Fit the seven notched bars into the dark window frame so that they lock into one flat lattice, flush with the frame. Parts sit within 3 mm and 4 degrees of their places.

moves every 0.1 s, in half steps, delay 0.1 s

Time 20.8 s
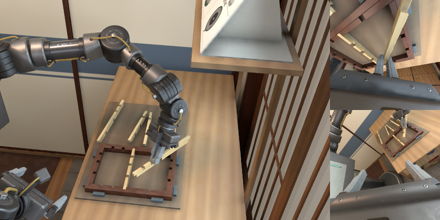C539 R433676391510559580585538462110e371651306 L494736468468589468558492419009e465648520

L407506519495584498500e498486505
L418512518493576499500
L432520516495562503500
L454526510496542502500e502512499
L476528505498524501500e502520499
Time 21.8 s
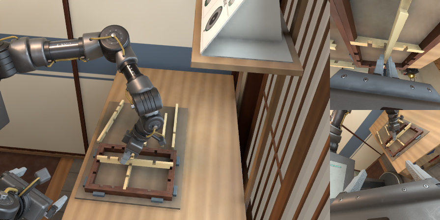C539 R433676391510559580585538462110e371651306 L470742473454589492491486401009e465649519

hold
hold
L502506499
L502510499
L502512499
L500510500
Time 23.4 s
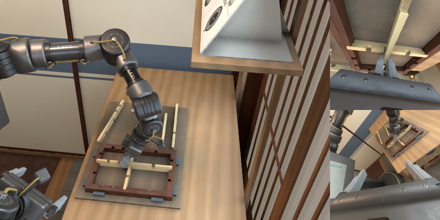C539 R433676391510559580585538462110e371651306 L470747473454588492491486401009e465652518

L501506506
L503506505
L504508505506500499500
L503508501513500499500
L502512499517500499500
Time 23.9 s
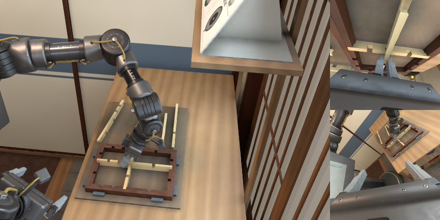C539 R433676391510559580585538462110e371651306 L470748474455589495491490401009e465653517

L501514497517500499500
L503514497513500499500
L502512499508500498500
L502510499
L502508499
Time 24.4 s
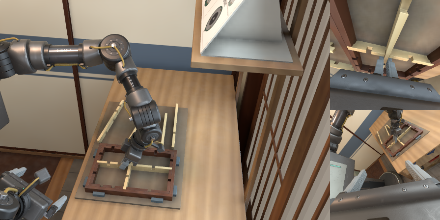C539 R433675391510559580585538462110e371651306 L470750474455589504491500400009e466653510

hold
L502508499500500500500
hold
L502506499
L502504499500500500513
L502502499
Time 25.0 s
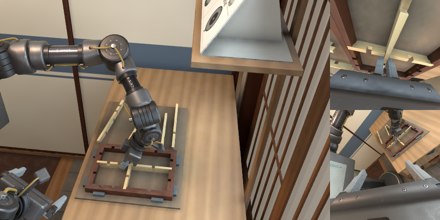C539 R433676391510559580585538462110e371651306 L470750474455589504491500400013e466653510

hold
hold
hold
hold
L502492499
L503476501
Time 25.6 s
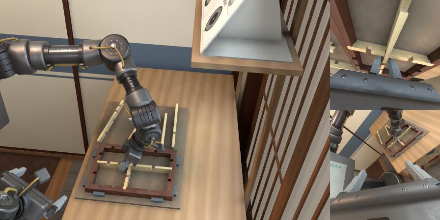C539 R433676391510559580585538462110e371651306 L470749474456589504491500400022e466653510

L503456503502498499500
L505444506505494497500
L512452521515482493500
L521468541525468486500
L530486565536450477500
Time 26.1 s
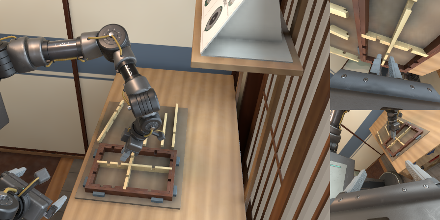C539 R433676390510559580585538462110e371651306 L472737479460591507504510401022e465645515

L536498578541438470500e490474544
L540502587541430466500e488470541
L540502587540428462500e488478541
L538504588538428458500e488488545
L540504587535428455500e489498547
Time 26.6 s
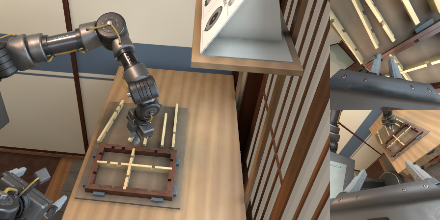C539 R433676391510559580585538462110e371651306 L481737500481596522565529430022e462640525

L541504589531428453500e488502550
L540504587527430453500e488504545
L535510576519438456500e489504538
L528514560516450462500e492510530
L518514538511468475500
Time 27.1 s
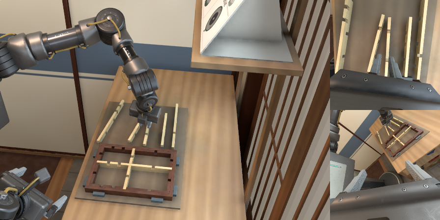C539 R433676391510559580585538462110e371651306 L490738521501593537598506483022e460642535

L511512519505484487500
hold
hold
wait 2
L502504499
L501502497
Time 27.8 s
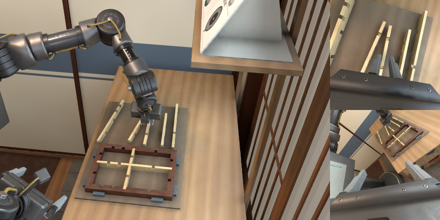C539 R433676391510559580585538462110e371651306 L491740523504592539599500490022e460643536

hold
hold
hold
L500516500
L500530500
L500544500
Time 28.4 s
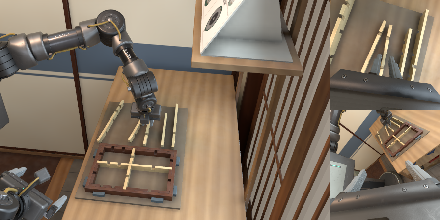C539 R433676391510559580585538462110e371651306 L491742523504592539599500490022e460645535

L503548501
L502540499500498500500
L502524499
L502510499
L502504499
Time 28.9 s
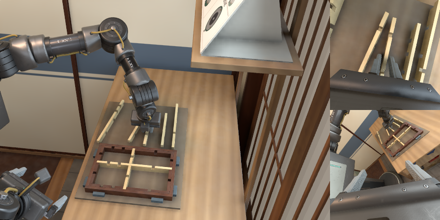C539 R433676391510559580585538462110e371651306 L491750523503592539600500491022e461650534

hold
L502502499500500500478
hold
hold
hold
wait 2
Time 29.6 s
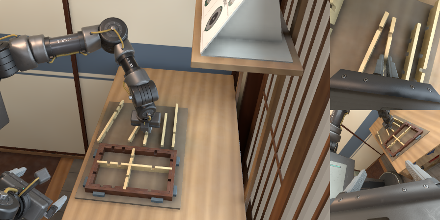C539 R433676391510559580585538462110e371651306 L491750523504592539600500491009e461650534

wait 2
L502494499
L502482499
L502464499
L502452495
L505450473e498462490
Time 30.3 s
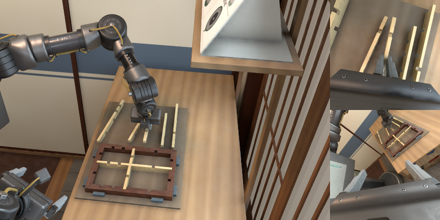C539 R433676391510559580585538462110e371651306 L491743523504592539600500491009e460646535

L508456450501500497500e504454461
L514472416500500496500e513462428
L518488390501500493500e516478411
L519498374500500491500e517492398
L519502370498500492500
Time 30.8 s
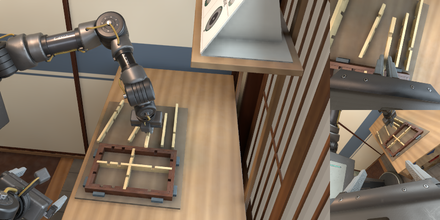C539 R433676390510559580585538462110e371651306 L494736501508592539599495491009e464639516

L519504365498500490500e506502385
L519506370498500490500e497496378
L516512382498500492500e492504391
L516518400499500494500e490518408
L511528433
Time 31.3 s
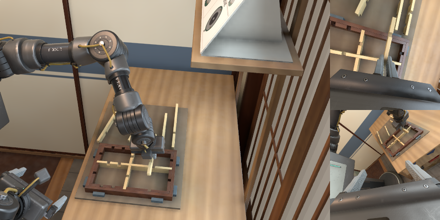C539 R433676390510559580585538462110e371651306 L498738470515591538599488491009e463642487

L508530465498502496500
L505524487
L503516497
hold
hold
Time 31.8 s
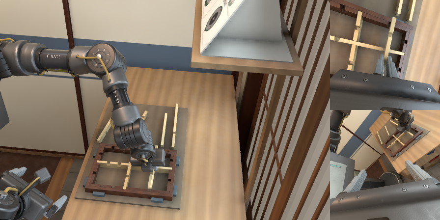C539 R433675391510559580585538462110e371651306 L498742465517591537599486491009e463646482

L502504499
hold
hold
hold
L502504499
L504508498502498499500
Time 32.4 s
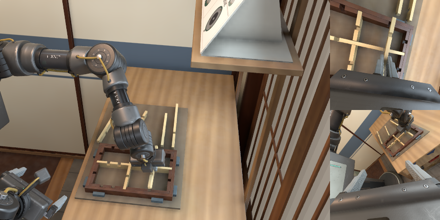C539 R433676391510559580585538462110e371651306 L498742465517591537599486491009e463646482

L504512500
hold
L503508501
L502506504
L503506505
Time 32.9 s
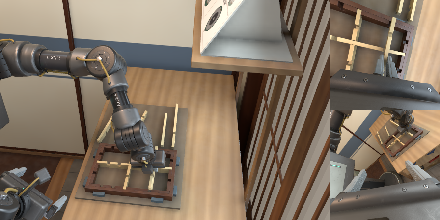C539 R433676391510559580585538462110e371651306 L499744466517591538599486491009e463647482

L503508501
L501510497
L503514497
L504514498
L502514499
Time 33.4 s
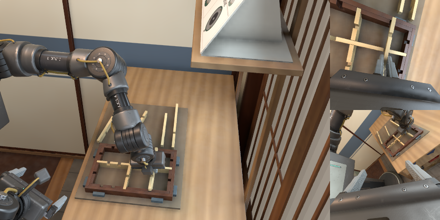C539 R433676391510559580585538462110e371651306 L499746466517591538599486491009e463649481

hold
L500508500
L498506501
L496506500
L496508500500500504500
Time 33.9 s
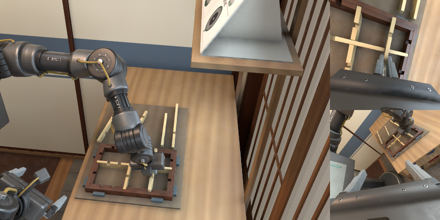C539 R433676391510559580585538462110e371651306 L498747466517591538599485491009e463649482

L499508498501500511500
L502510499502500514500
L504512498503500516500
L504514500502500514500
L504514500501500511500
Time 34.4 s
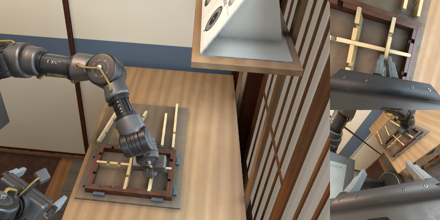C539 R433676391510559580585538462110e371651306 L498749466506592539600497491009e462653478

L503512501
hold
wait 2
L502506499
L502502499499500503513
hold
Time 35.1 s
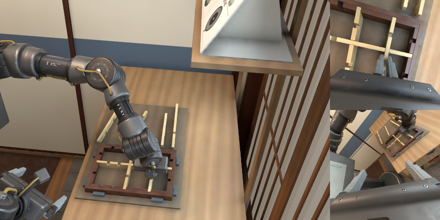C539 R433676391510559580585538462110e371651306 L498750466504592539600500491015e462654477

hold
hold
L504502498
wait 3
L502490499
L502476499
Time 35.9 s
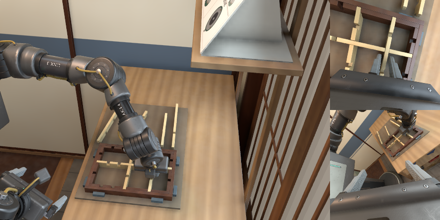C539 R433676391510559580585538462110e371651306 L498749466503592539600500491022e462653477

L501456502
L495448509
L485452529500502500500e504440551
L470466549500504500500
L451484575498504501500
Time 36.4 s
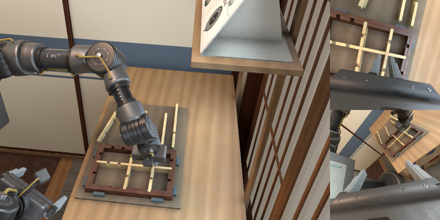C539 R433676390510559580585538462110e371651306 L494737471505592539599500490022e463642487

L440496594498506501500
L433502604498508501500
L433502604497508503500e492478621
L431502604497508503500e484478618
L432504602499506503500
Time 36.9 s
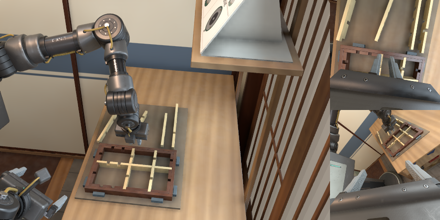C539 R433676391510559580585538462110e371651306 L477736497507593536599500483022e463635518

L431504603498506501500
L431504604498508501500
L432504606499508503500
L433506604499508503500
L443510586499506503500e450516602
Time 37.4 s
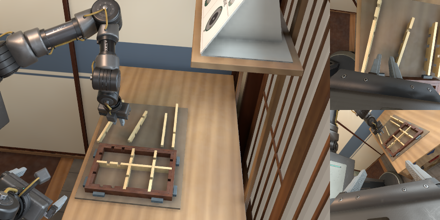C539 R433676391510559580585538462110e371651306 L460737524509594534597500476022e453637548

L453516570499504503500e453518585
L472516544e470516554
L487512524500502500500e481512531
L497506508
L501504502
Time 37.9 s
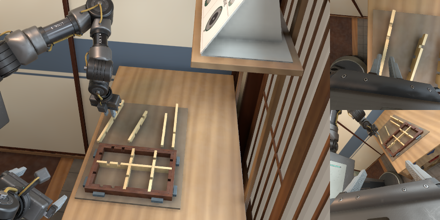C539 R433676391510559580585538462110e371651306 L452739535509594532596500474022e446641561

hold
hold
L502514499
L500528500
L502542499
L502548499
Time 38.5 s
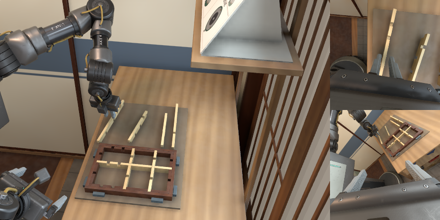C539 R433676391510559580585538462110e371651306 L452743535509594533596500474022e448644559

L502538499
L501524497
hold
L502504499
hold
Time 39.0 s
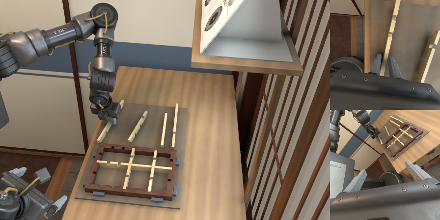C539 R433676391510559580585538462110e371651306 L452750535509594533596500474022e449647558

L502502499501500502478
hold
L502502499500500500500
hold
hold
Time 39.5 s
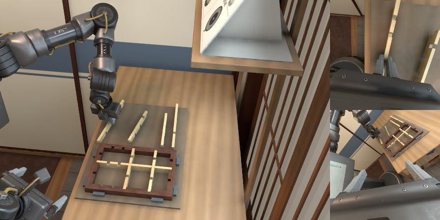C539 R433676391510559580585538462110e371651306 L452750535509594533596500474009e449647558

hold
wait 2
L502492499
L502482499
L502464499
L502452495500496500500
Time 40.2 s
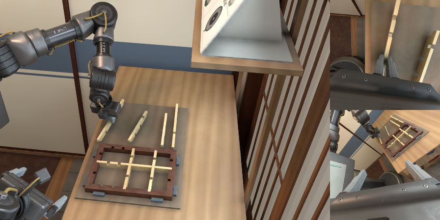C539 R433676391510559580585538462110e371651306 L452747535509594533596500474009e448645559

L508450479501486502500e501456484
L517456457502472504500
L531472428503452505500
L540486405501436506500
L542498390499428507500
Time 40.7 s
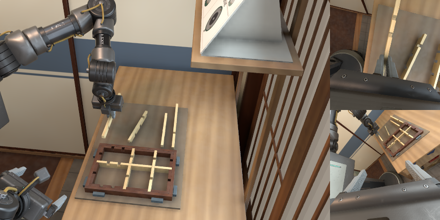C539 R433675391510559580585538462110e371651306 L456736524498594534600502499009e454636545

L545502382498424505500
L546504380497422503500
L547504382495422504500e525514425
L547502382495422504500e520516429
L548502379495424504500
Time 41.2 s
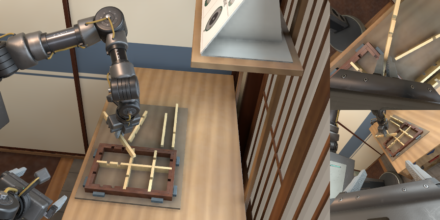C539 R433676391510559580585538462110e371651306 L467736494473594522578507563009e463639522

L549504378495422503500
L549508383495424503500
L548514394494432501500
L541520408494442501500
L529526438496460500500
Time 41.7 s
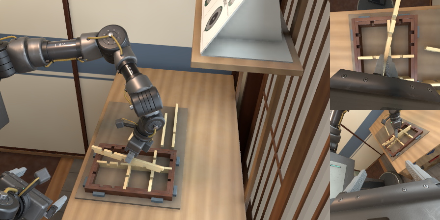C539 R433676391510559580585538462110e371651306 L478737465464593497524512596009e466648507

L518530467497478499500
L510526489499490498500
L504518498
hold
L503504501
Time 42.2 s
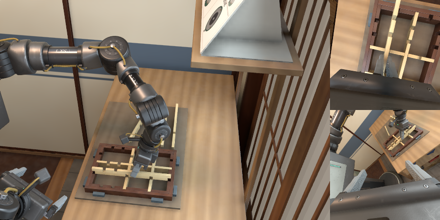C539 R433676391510559580585538462110e371651306 L481742458465593490508513599009e466653506

hold
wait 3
L504506498
L504512500
L504512500
L502510499
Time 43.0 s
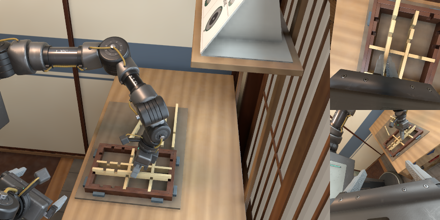C539 R433676391510559580585538462110e371651306 L481744458465593491509513599009e466654505

L497506499
L496506500
L500506500
L502508499
L504510498
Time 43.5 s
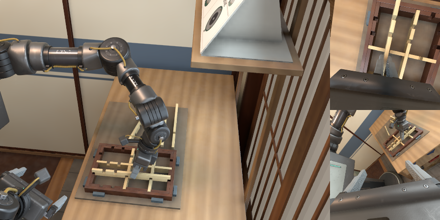C539 R433676391510559580585538462110e371651306 L481745458465593490509513599009e466655506

L505512497
L504514500
L503512501
L501510502
L501506502e502492510
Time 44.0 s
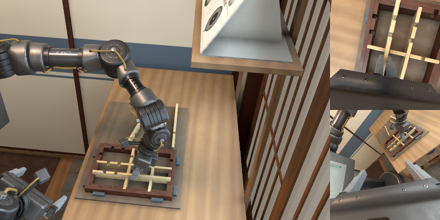C539 R433676391510559580585538462110e371651306 L481747458465593490509513599009e466656505

L501506506
L503508507
L504510505504500500500
L503508501511500499500
L502510499517500499500
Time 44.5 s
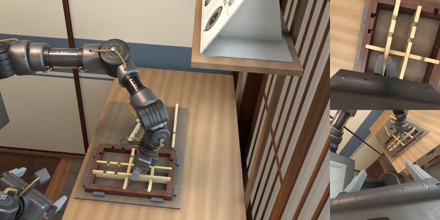C539 R433676391510559580585538462110e371651306 L481748459465593492509512599009e466656504

L502514499517500499500
L502514499513500499500
L502512499508502498500
L502508499506502499500
L502508499
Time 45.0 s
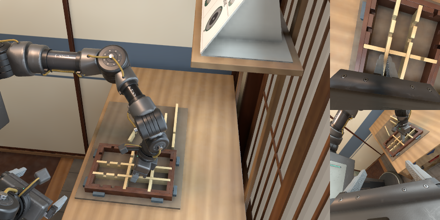C539 R433675391510559580585538462110e371651306 L481750459466594503509501600009e466656496

hold
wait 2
L502506499
L502504499500500500513
hold
L504502498
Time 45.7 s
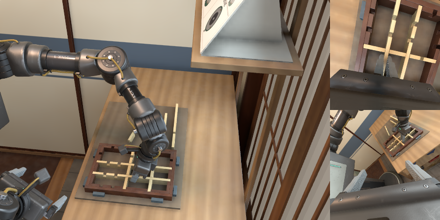C539 R433676391510559580585538462110e371651306 L481750459466594504509500600016e466656496

hold
hold
hold
L502492499
L502478499
L503458501500502500500
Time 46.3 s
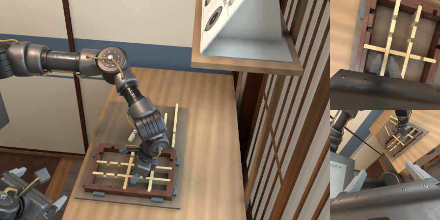C539 R433676391510559580585538462110e371651306 L481748459466594503509500600022e466655496

L502446508500508500500
L500452529500522500500
L499468551501536502500
L499484575502556504500e495456527
L499496593502570504500
